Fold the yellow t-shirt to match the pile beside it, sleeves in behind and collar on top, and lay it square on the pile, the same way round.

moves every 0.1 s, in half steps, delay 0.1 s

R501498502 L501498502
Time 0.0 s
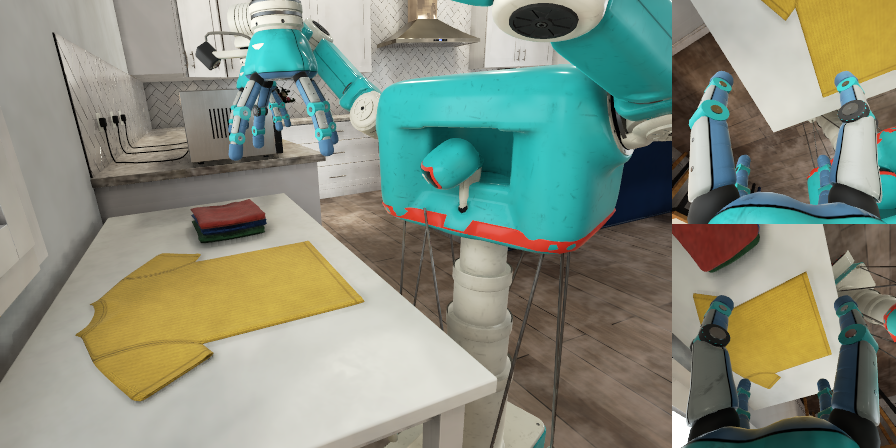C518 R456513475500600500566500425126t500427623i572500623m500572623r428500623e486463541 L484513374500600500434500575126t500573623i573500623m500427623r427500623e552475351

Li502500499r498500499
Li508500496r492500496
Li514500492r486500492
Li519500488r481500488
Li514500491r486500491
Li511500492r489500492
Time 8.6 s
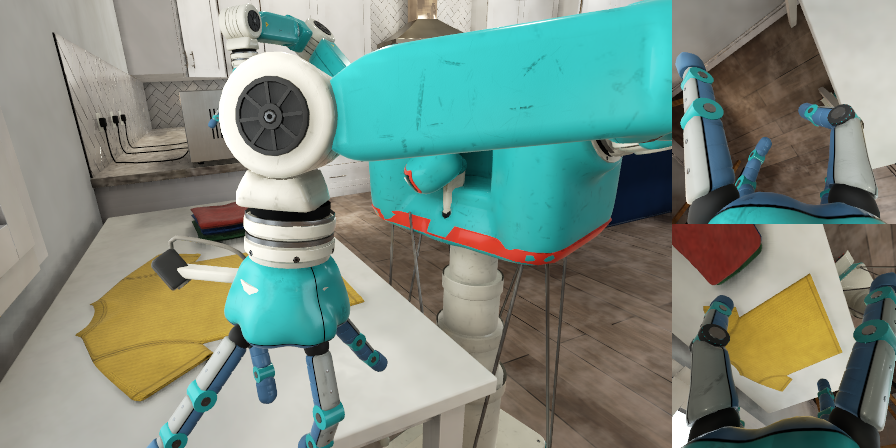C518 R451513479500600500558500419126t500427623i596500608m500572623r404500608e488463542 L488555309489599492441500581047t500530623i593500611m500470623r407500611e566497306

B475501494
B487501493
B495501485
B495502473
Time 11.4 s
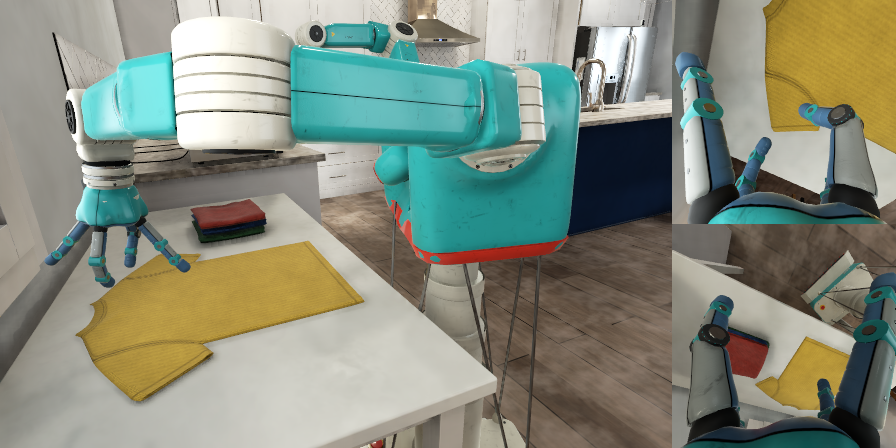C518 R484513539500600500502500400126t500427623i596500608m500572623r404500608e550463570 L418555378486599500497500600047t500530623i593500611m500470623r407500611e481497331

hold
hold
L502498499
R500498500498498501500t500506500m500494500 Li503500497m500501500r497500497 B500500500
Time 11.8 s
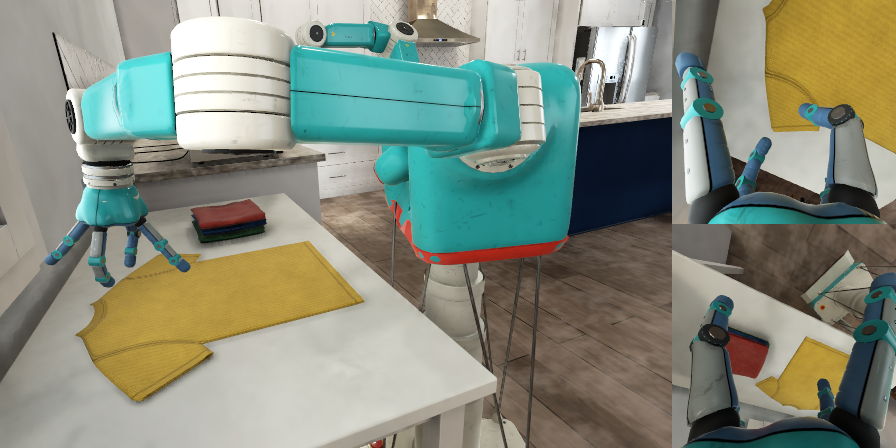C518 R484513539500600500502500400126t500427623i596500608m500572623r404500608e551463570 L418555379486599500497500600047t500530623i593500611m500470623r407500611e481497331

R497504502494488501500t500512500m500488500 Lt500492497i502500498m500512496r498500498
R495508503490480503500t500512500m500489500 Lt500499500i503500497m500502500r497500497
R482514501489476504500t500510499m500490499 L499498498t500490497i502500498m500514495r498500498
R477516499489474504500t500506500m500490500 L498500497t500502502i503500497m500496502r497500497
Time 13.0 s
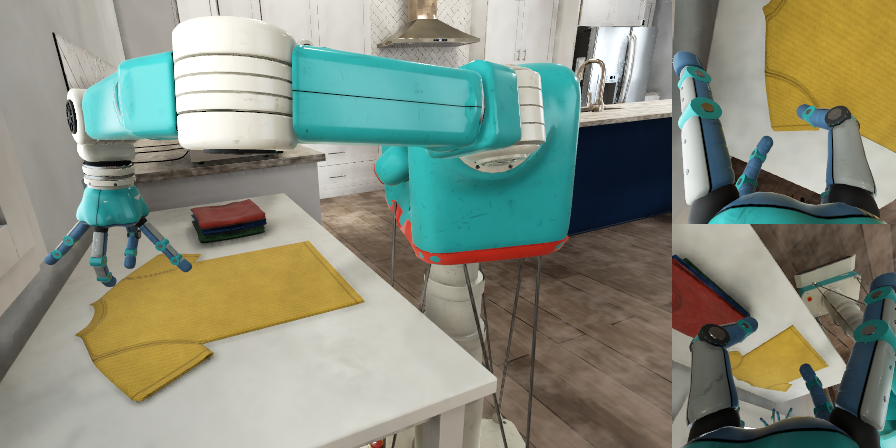C518 R475523536497597478549482415065t500456623i596500608m500534624r404500608e539485582 L418555379486599500497500600042t500528623i594500610m500472623r406500610e481497331

R484518484492474507500t500512500m500495500
R486518483490474508500t500512500e475532505 L500496504
R484518479490472508500t500505499i499500501m500489497r501500501e474532503 Li502500498
R482518476492472507500t500499500i500500499m500499500r500500499e466536501
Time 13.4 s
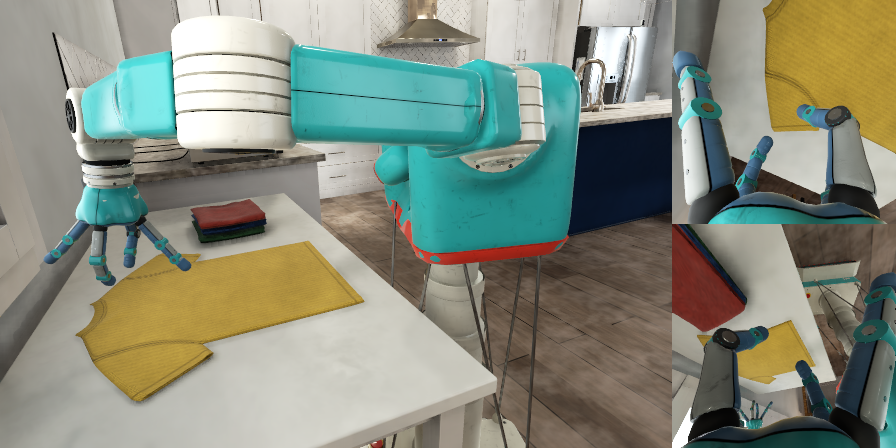C518 R471528532498596471566480428045t500470623i596500609m500528623r404500609e533493584 L418554379486599500497500600042t500528623i594500610m500472623r406500610e481497331

R482518476492472507500t500502500i500500499r500500499e462540498
R484516475492472507500i501500499m500504501r499500499
R484516472492472507500i501500500r499500500
R483516470493472508500t500501500i500500501r500500501
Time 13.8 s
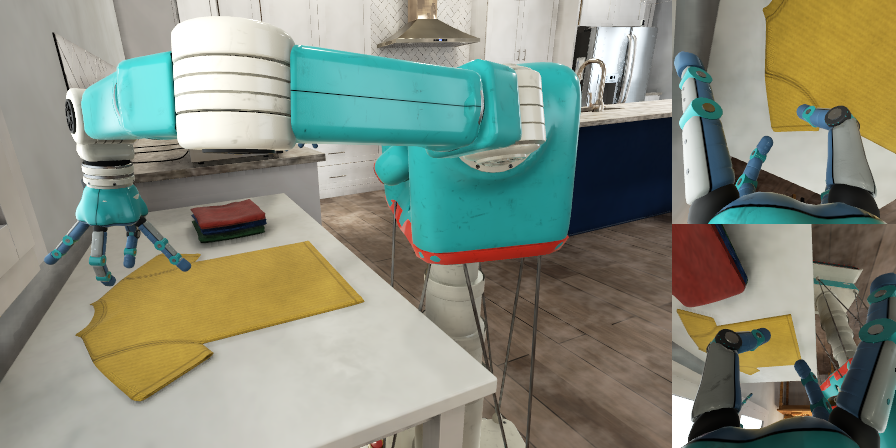C518 R467532527500594465581479445042t500472623i596500608m500527623r404500608e526501583 L418554379486599500497500600042t500528623i594500611m500472623r406500610e481497331

R484516468493472508500i499500501r501500501
R486516467495470507500
R487514464495470507500
R487514464493470508500i502500498r498500498
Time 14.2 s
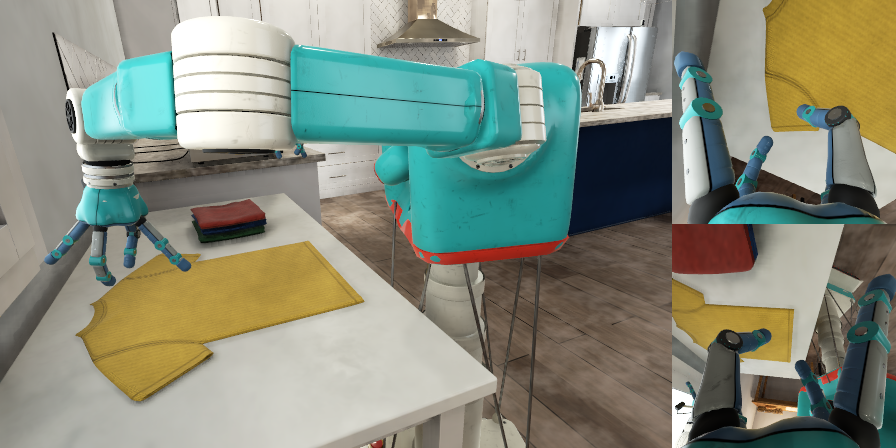C518 R463536519503592461592482465042t500472623i594500610m500528623r406500610e517509581 L418554379486599500497500600042t500528623i594500611m500472623r406500610e481497331

R488514463493470508500
R487514461494470510500
R488512458494470510500
R490512457496470509500
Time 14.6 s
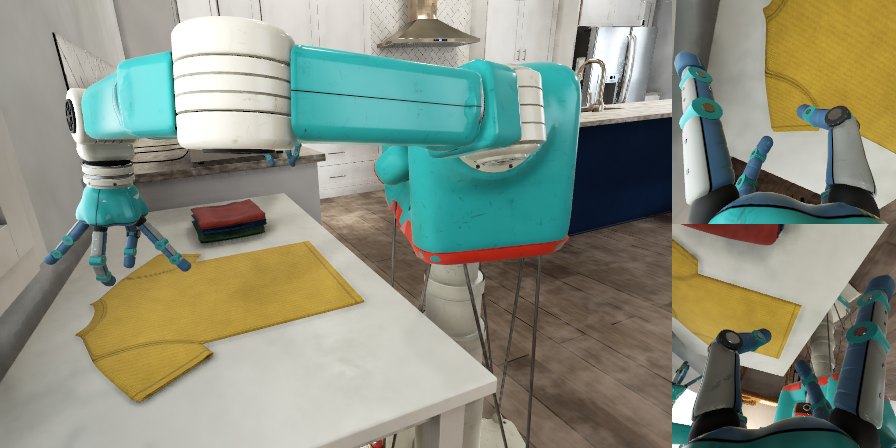C518 R460540511507591458598487488042t500472623i594500610m500528623r406500610e509516577 L418554379486599500497500600042t500528623i594500611m500472623r406500610e481497331

R494510456496470509500
R494510456494470510500
R494510453494468510500
R494510453496468509500
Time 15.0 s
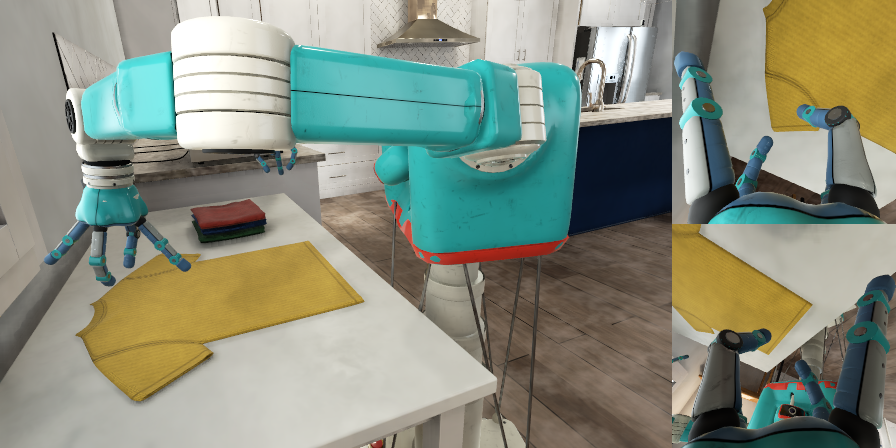C518 R458543501510589457599494511042t500472623i594500610m500528623r406500610e501521572 L418554379486599500497500600042t500528623i594500611m500472623r406500610e481497331

R496510452496468509500
R499510453497468511500
R500508452497468511500
R502506455496472509500
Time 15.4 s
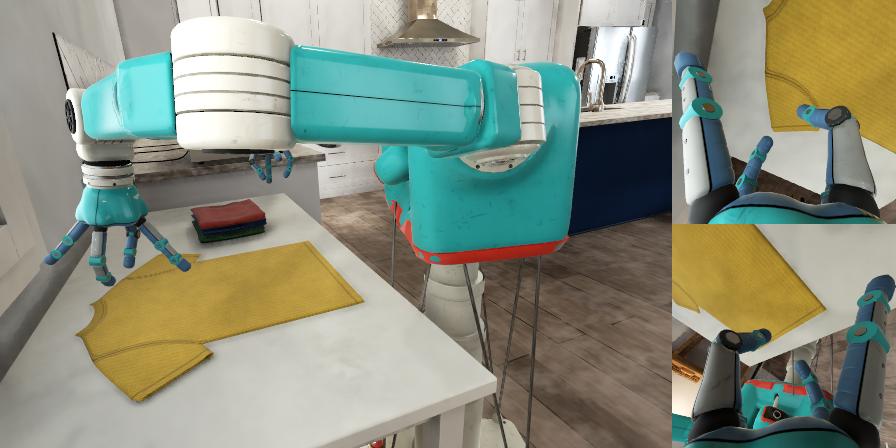C518 R458545490514589457593502535042t500472623i594500610m500528623r406500610e494525564 L418554379486599500497500600042t500528623i594500611m500472623r406500610e481497331

R502502474497484506500
hold
hold
hold
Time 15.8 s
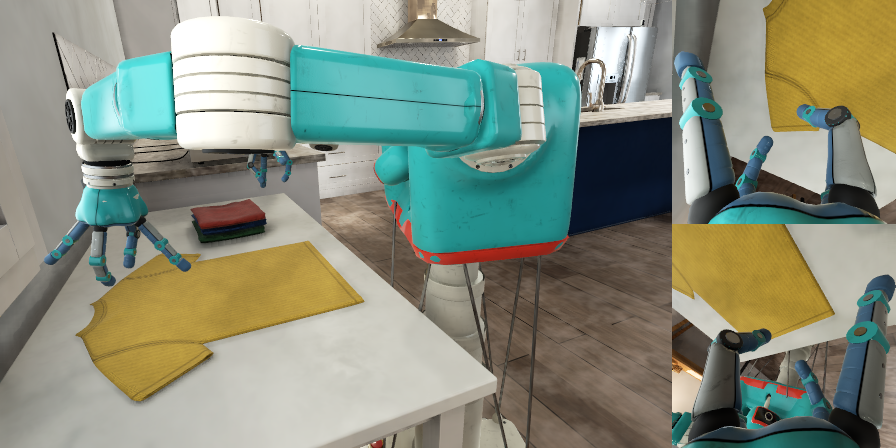C518 R458546485516589457589506545042t500472623i594500610m500528623r406500610e490527560 L418554379486599500497500600042t500528623i594500611m500472623r406500610e481497331

hold
hold
R503496501
R503494501
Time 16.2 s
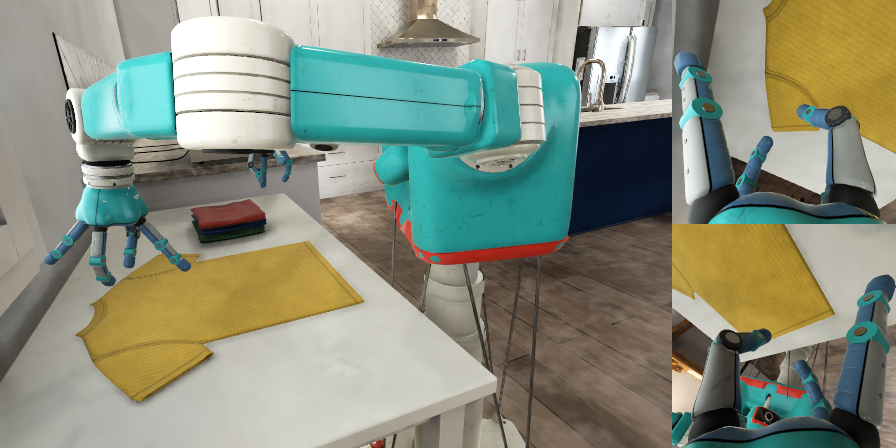C518 R458546485515589457589506545042t500472623i594500610m500528623r406500610e490527560 L418554379486599500497500600042t500528623i594500611m500472623r406500610e481497331

hold
hold
R504502482499488503500
R504508466499476507500
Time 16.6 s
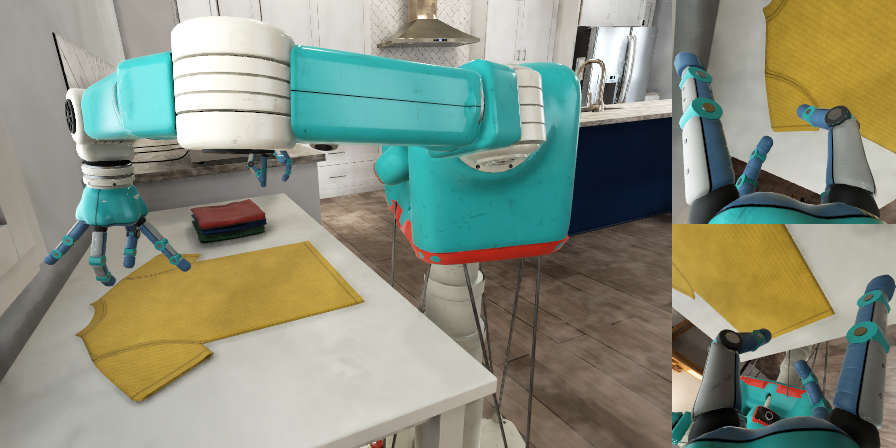C518 R458546485515589457589506545042t500472623i594500610m500528623r406500610e490527560 L418554379486599500497500600042t500528623i594500611m500472623r406500610e481497331

R503508457498472508500 L502498499
R506506458498474508500
R507506459499474510500
R508504457499472510500
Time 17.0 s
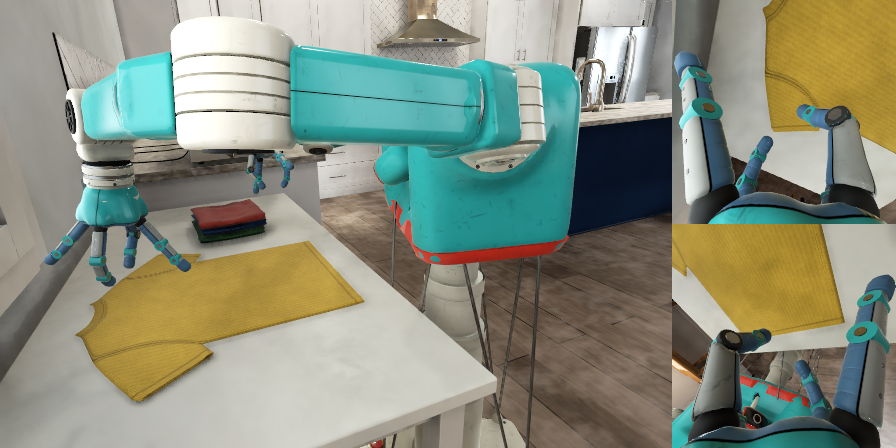C518 R459548476519590460577512562042t500472623i594500610m500528623r406500610e485528554 L418554379486599500497500600042t500528623i594500611m500472623r406500610e481497331

R508504457498472508500
R509504458498472508500
R512506459499472510500
R513504458499472510500
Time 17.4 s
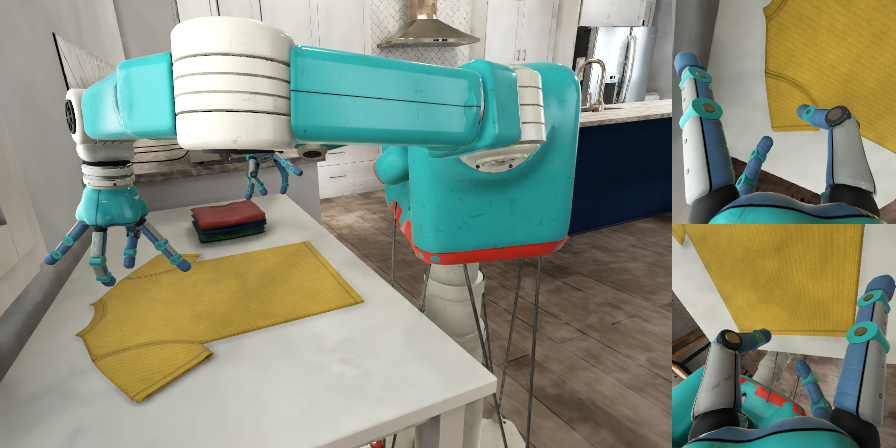C518 R460550467521590463561518577042t500472623i594500610m500528623r406500610e480529546 L418554379486599500497500600042t500528623i594500611m500472623r406500610e481497331

R513504458499472510500
R514504460499472510500
R516504459499472510500 L503502498500496500500
R517506461499472510500 L505506497500492500500
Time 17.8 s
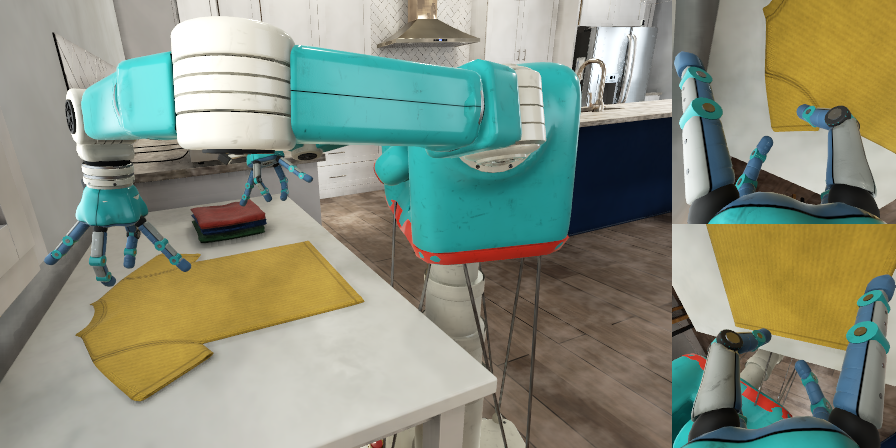C518 R463551459522592466544522587042t500472623i594500610m500528623r406500610e476530538 L418554379486599500497500600042t500528623i594500611m500472623r406500610e481497331

R517506461499470510500 L507508496502490499500
R517504461500470509500 L508508498501490497500
R520504462500472509500e486490467 L507510496501488497500
R521506463500472509500e486480471 L507512496502488499500
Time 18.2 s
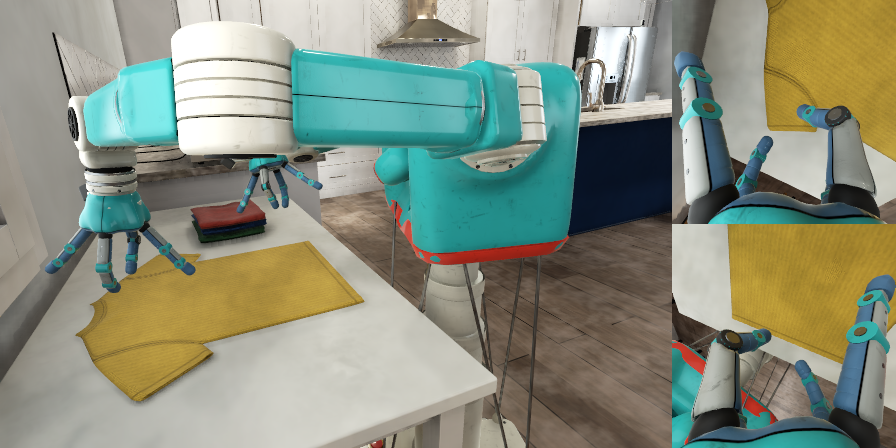C518 R467553449522593471520525595042t500472623i594500610m500528623r406500610e473530530 L419557378488599499490500599042t500528623i594500611m500472623r406500610e481498331

R521506463500470509500e488482470 L507512496502486499500
R521504463499470510500 L507512496501486497500
R522506465499470510500 L509514495501484497500
R523506464500470509500 L509516495501484497500
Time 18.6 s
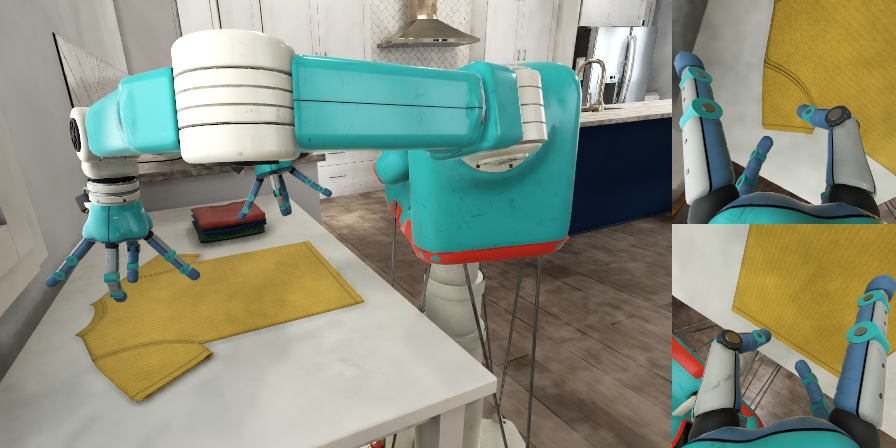C518 R471555441521595476496526597042t500472623i594500610m500528623r406500610e471526523 L420560377489599499479499598042t500528623i594500611m500472623r406500610e481499330

R524506466500472509500 L510516494502484499500
R525508468500470509500 L510516494502484499500
R526508469501470511500 L509516495501482497500
R526506469503470510500 L509516495501482497500
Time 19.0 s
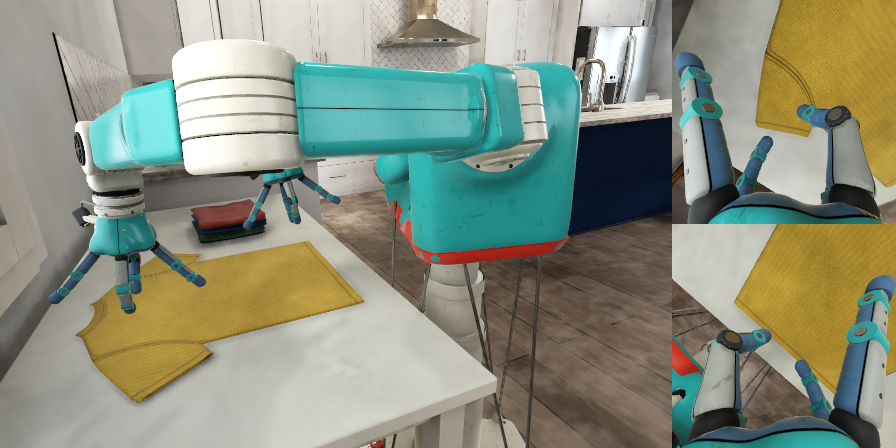C518 R476557434520596481473524593042t500472623i594500610m500528623r406500610e469526514 L422565376491600499467498594042t500528623i594500611m500472623r406500610e481501329

R526508469503470510500 L510516494501482497500
R526508469501470511500 L510516494501482497500
R526510472500470509500 L510518494501482497500
R527512474502470508500 L510518494502482499500
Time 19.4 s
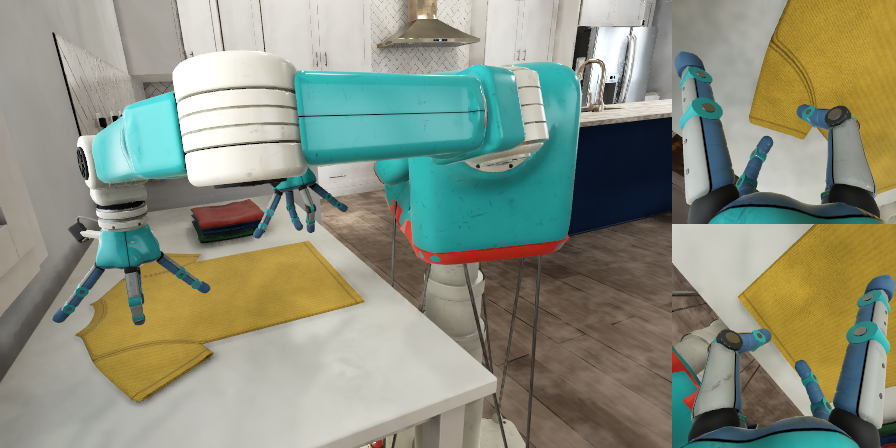C518 R481559428516598486453520586042t500472623i594500610m500528623r406500610e469524505 L424568375493600498456499590042t500528623i594500611m500472623r406500610e482503328

R527516474503470510500 L510518492502482499500
R529518475503468510500 L510516492501482497500
R530524476503468510500 L509516495501484497500
R529530477503470510500 L509516495501484497500
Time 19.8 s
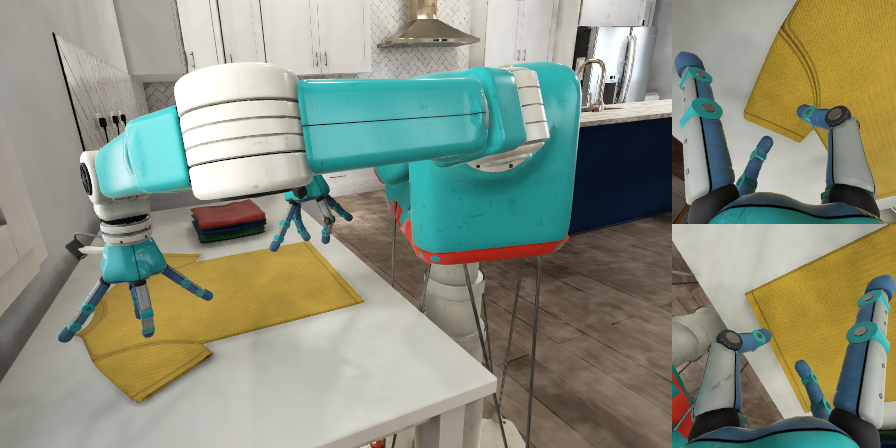C518 R487564422511599492431514571042t500472623i594500610m500528623r406500610e469524497 L426573373496600499442499582042t500528623i594500611m500472623r406500610e482505327

R528536480505470509500 L509516495501484497500
R528538480505468509500 L509516495502484499500
R528540480505468509500 L509514495502484499500
R529540482505470509500 L509512495501484497500
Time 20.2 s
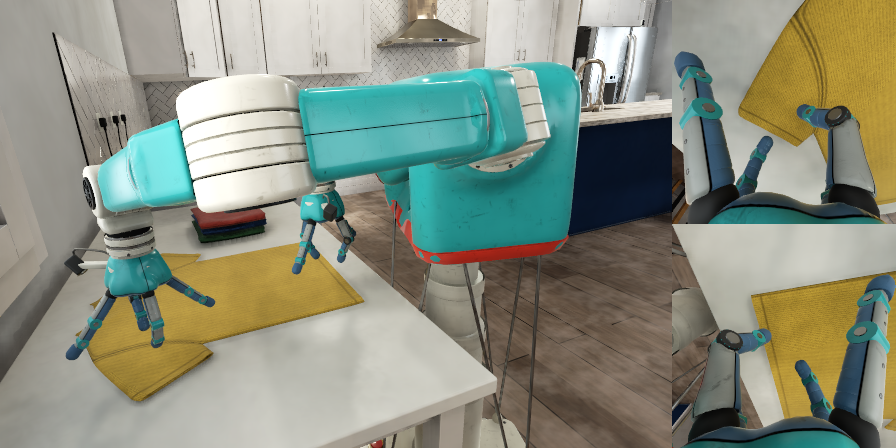C518 R493572417506600497415506553042t500472623i594500610m500528623r406500610e471525489 L427578372497600499433499574042t500528623i594500611m500472623r406500610e483507326

R524536486503476510500 L509512495501486497500
R517532490501482506500 L507512496502488499500
R510526494501490502500 L507512496500488500500
R503518498 L507510496499488498500
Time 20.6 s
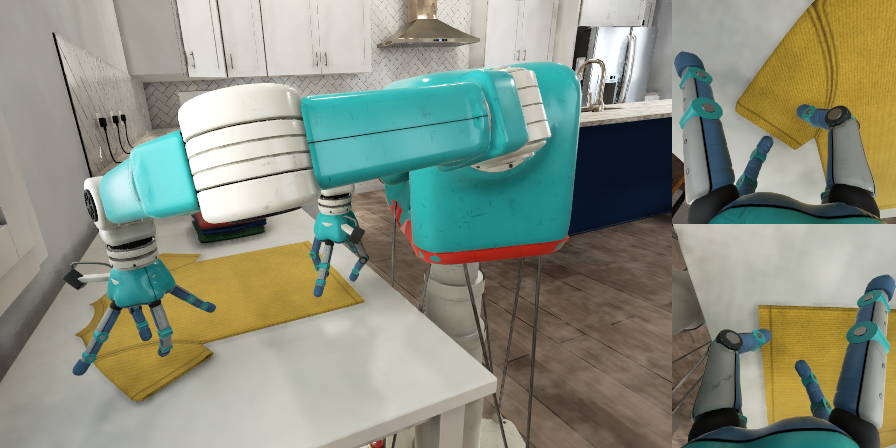C518 R497579414501600500408501539042t500472623i594500610m500528623r406500610e473527483 L429580371499600500426499568042t500528623i594500611m500472623r406500610e483509325

R501512502 L506508499501490497500
R501508502500500500500 L506506499502492499500
L503502498
hold
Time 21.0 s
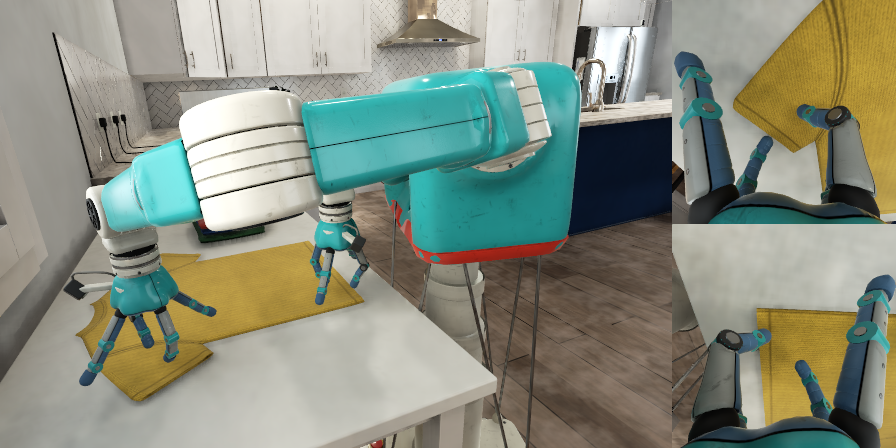C518 R498583414501600500407500537042t500472623i594500610m500528623r406500610e474528483 L430583371500600500421500561042t500528623i594500611m500472623r406500610e484510325

hold
hold
R503500498 L503500501
R504506495 L504506500
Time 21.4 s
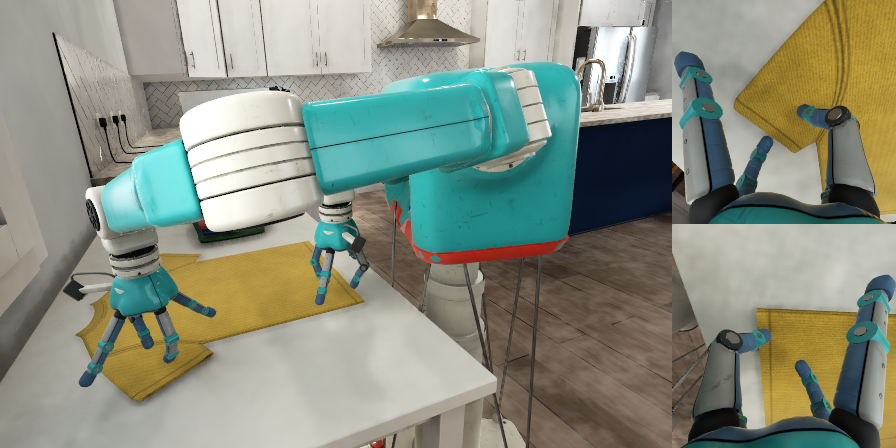C518 R498583414501600500407500537042t500472623i594500610m500528623r406500610e474529483 L430583370500600500421500561042t500528623i594500611m500472623r406500610e484510325

R506510494 L505510497
R508512493 L505512497
R506512494499500503500 L505512497
R506510494 L505512497
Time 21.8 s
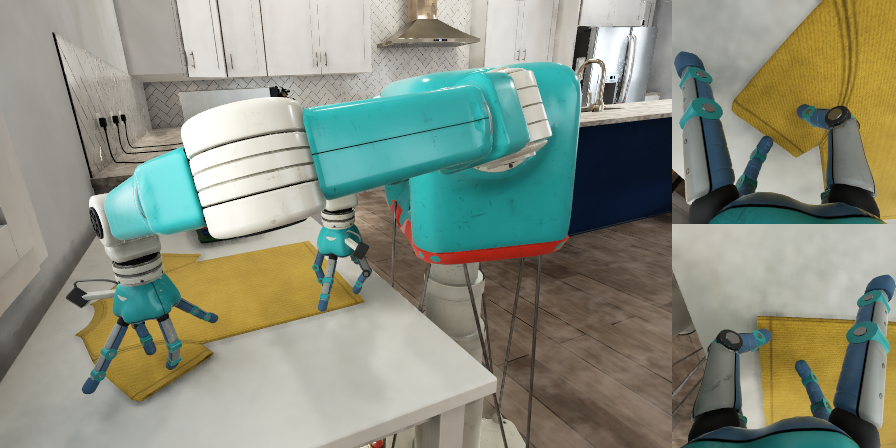C518 R499586413500600500407500537042t500472623i594500610m500528623r406500610e475530482 L431586370500600500421500561042t500528623i594500611m500472623r406500610e484511325

R505508497 L505510497
R503506498 L503506498
R502502499 L503504501
R502502499 L501504502
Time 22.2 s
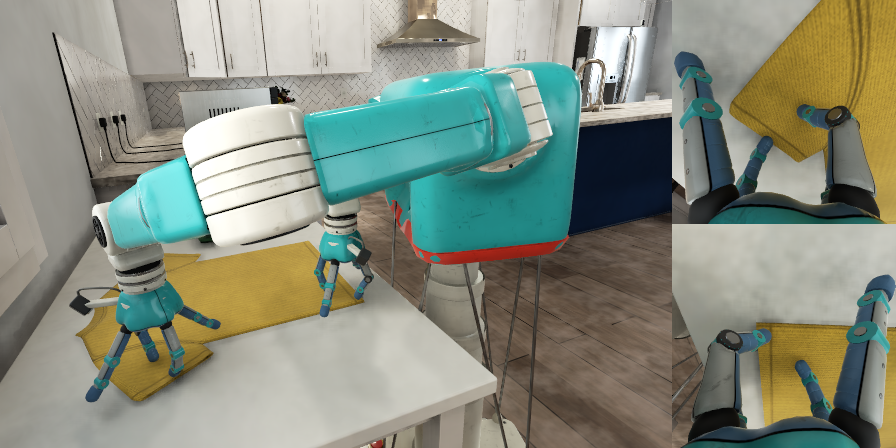C518 R499588412500600500407500537042t500472623i594500610m500528623r406500610e475531481 L431588369500600500421500561042t500528623i594500611m500472623r406500610e484513324

R503502501 L500504500
R503502501 L502504499
R500504500 L502504499
R500504500 L502504499
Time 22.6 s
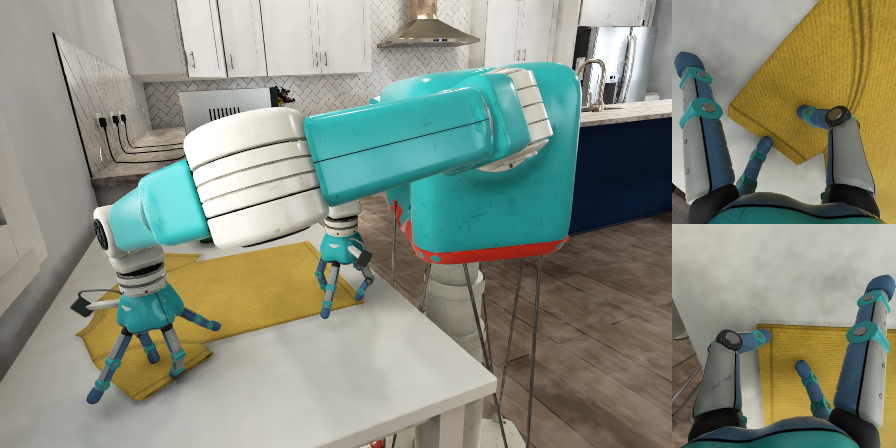C518 R500589412499600500407500537042t500472623i594500610m500528623r406500610e476531481 L431589370500600500421500561042t500527623i594500611m500472623r406500610e484513325

R500504500
R500504500 Lt500501500
hold
L502506499
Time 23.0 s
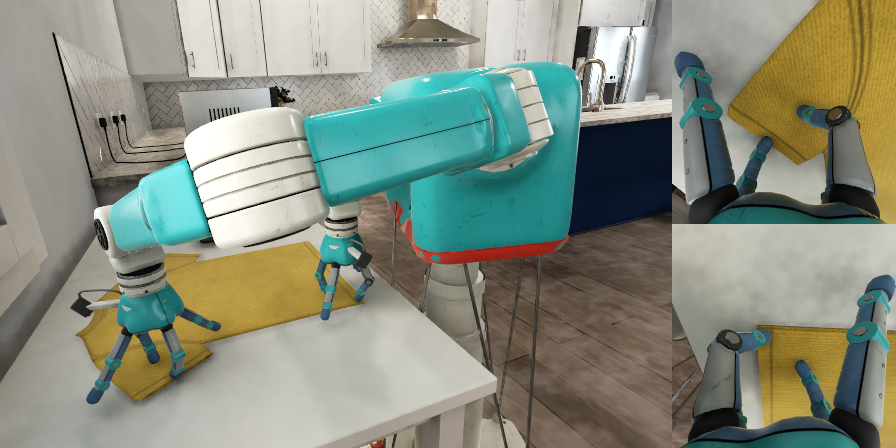C518 R500589412500600500407500537042t500473623i594500610m500528623r406500610e476531481 L431589370500600500421499561042t500527623i594500611m500472623r406500610e484513325

Rt500499501
L502504499
Lm500500501
hold
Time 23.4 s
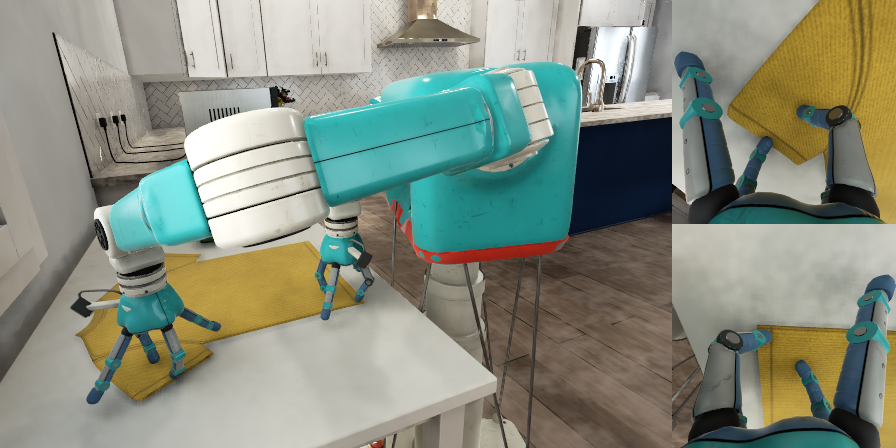C518 R500589412500600500407500537041t500473623i594500610m500528623r406500610e476532481 L431589370500600500421500561042t500527623i594500611m500472623r406500610e484513325

Rt500498500
hold
hold
R498504501t500503501i502500498m500495500r498500498 L500504500t500496500m500504500r498500498
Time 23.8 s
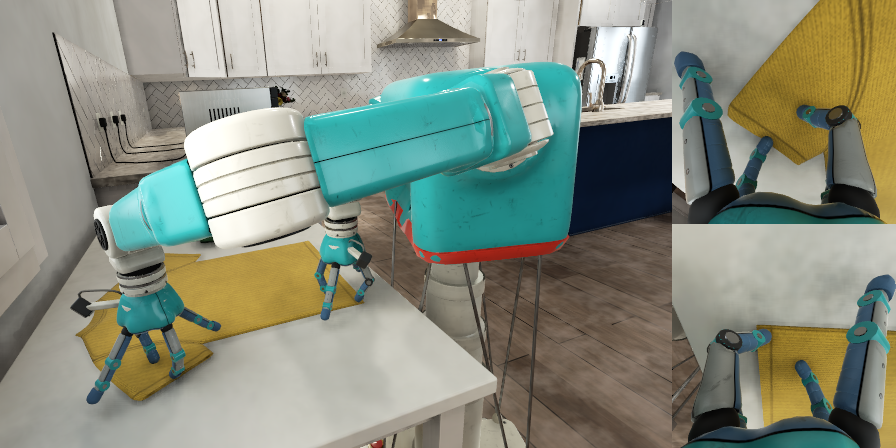C518 R500589412500600500407500537042t500473623i595500610m500528623r405500610e476532481 L431589370500600500421500561042t500528623i594500611m500472623r406500610e484513325

R497504502 L498504501
R495504503t500504500 L497504502t500496500m500504500
R493504504t500505500m500495500 L497504502t500496500m500504500
R493502504t500505500m500495500 L497504504t500496501m500504501
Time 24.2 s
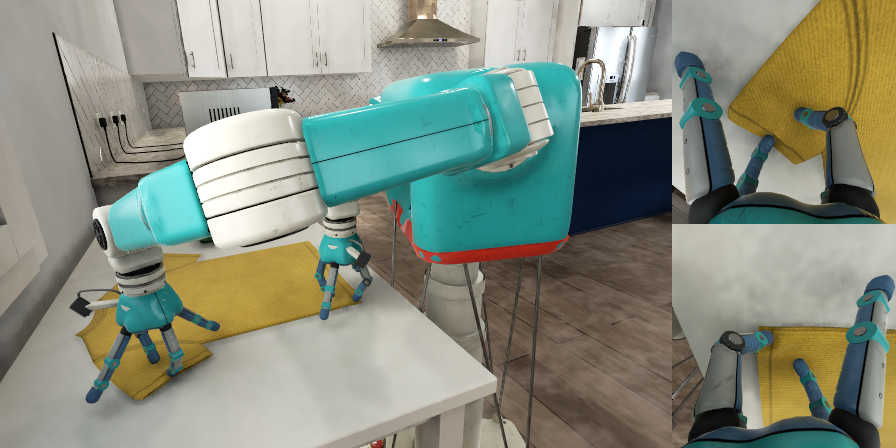C518 R499589412500600499407500537035t500476623i594500610m500524623r406500610e475531481 L430589370500600500421500561034t500523623i594500611m500476622r406500611e484514325

R493502504t500504500m500495500 L496504505t500496501
R493504504t500504500m500495500 L495504503t500496500m500504500
R493504504t500504500m500495500 L497504502t500495500m500504500
R493502504m500495500 L497504504t500496500m500504500
